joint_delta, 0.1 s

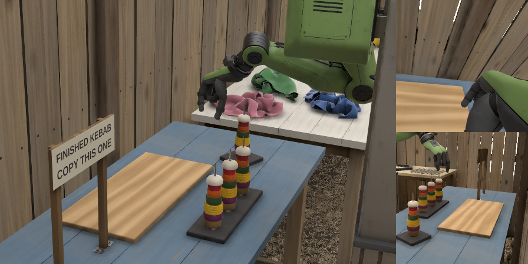R joints -22 26 136 -80 56, 367 -257 242, 13 14 -98, 82 -57 3, 34, tips 15 13 124, 15 80 125, 6 44 74, -10 40 66. Torso joints 925. Base. Camera -91 1356 802, 27 -90 -35, -95 -30 3

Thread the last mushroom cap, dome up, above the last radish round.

done
